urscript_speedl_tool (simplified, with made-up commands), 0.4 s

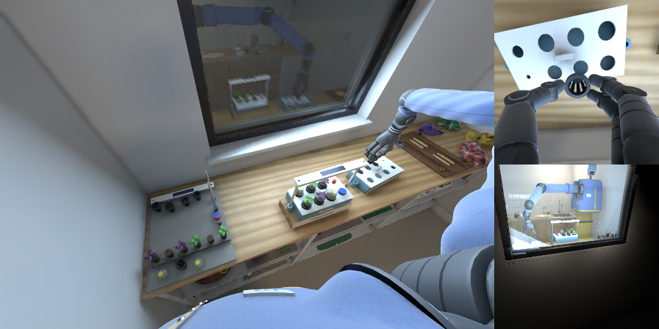R 756 725 728, -1 100 0, -98 -1 -22, 39, tips 0 -32 176, 15 30 178, -15 30 178. Base. Camera 885, 0 74 68, 100 1 0

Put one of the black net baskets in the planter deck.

speedl(in_tool([0.010, -0.130, 0.021, 0.01, -0.01, 0.03]), a=5)
rq_move(214)
set_thumb([0.000, 0.000, 0.000])
set_index([0.000, 0.000, 0.000])
set_middle([0.000, 0.000, 0.000])
set_base([0.000, 0.000, 0.000])
